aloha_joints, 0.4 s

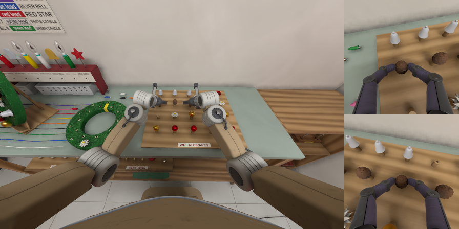R joints 32 -7 -21 81 12 -67 91, 603 -113 55, 69 13 -71, 18 -98 -1, 26, tips 0 -22 146, 0 21 148. L joints 35 -8 -27 75 10 -65 97, 606 78 54, 69 -15 -71, -21 -98 0, 26, tips 0 21 146, 0 -22 147. Torso joints 476. Base. Head 0 50. Camera 101 0 541, 64 0 -77, 0 -100 0
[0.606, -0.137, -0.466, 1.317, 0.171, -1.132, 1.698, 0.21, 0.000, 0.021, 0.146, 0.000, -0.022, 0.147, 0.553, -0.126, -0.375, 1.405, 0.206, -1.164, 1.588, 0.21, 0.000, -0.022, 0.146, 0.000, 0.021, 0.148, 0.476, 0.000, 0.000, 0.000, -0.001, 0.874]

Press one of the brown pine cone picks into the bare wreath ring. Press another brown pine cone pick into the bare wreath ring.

[0.614, -0.138, -0.466, 1.333, 0.174, -1.155, 1.694, 0.06, 0.000, -0.013, 0.128, 0.000, 0.026, 0.116, 0.559, -0.125, -0.376, 1.416, 0.209, -1.180, 1.586, 0.06, 0.000, 0.013, 0.128, 0.000, -0.026, 0.116, 0.476, 0.000, 0.000, 0.000, 0.000, 0.874]
